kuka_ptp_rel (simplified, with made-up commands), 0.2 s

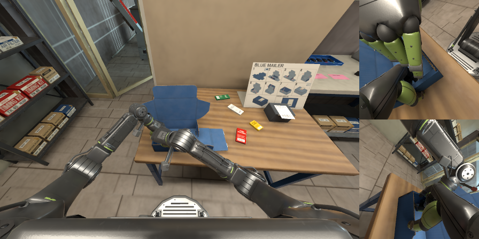R joints 27 9 -56 113 16 -73 -3, 398 90 88, 31 0 -95, 42 89 14, 49, tips 16 3 125, 16 90 125, 6 44 74, -10 40 66, -21 39 59. L joints 36 24 -38 85 61 -89 -58, 460 129 19, 1 21 -98, 6 98 21, 2, tips 14 -32 123, 17 -52 122, 6 -45 62, -10 -44 56, -22 -42 50. Torso joints 459. Base. Head 0 50. Camera 99 1 624, 64 0 -77, 0 -100 0

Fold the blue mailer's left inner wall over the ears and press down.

R: GRIP(39.0)
R: SET_thumb({thumb_x 1.0, thumb_y 0.9, thumb_z 0.0})
R: SET_index({index_x -0.6, index_y 0.4, index_z -0.2})
R: SET_middle({middle_x 0.0, middle_y 0.0, middle_z -1.5})
R: SET_ring({ring_x 0.0, ring_y 0.1, ring_z -1.5})
R: SET_little({little_x -0.1, little_y 0.5, little_z -2.1})
L: PTP_REL {A1 0.11, A2 -0.22, A3 -0.12, A4 -0.02, A5 -0.11, A6 -0.03, A7 0.21}
L: GRIP(0.0)
